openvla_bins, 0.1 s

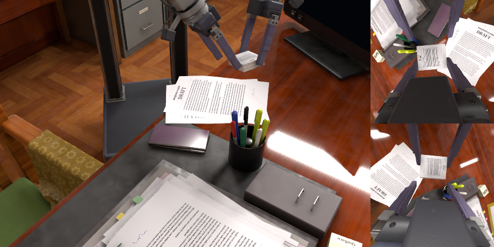R 100 -156 933, 55 62 57, 41 39 -82, 80. L 165 -168 960, -23 92 32, -42 -39 82, 69. Camera 729, -2 -75 -66

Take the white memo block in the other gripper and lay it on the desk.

124 129 126 132 131 128 255 133 130 126 131 119 124 188
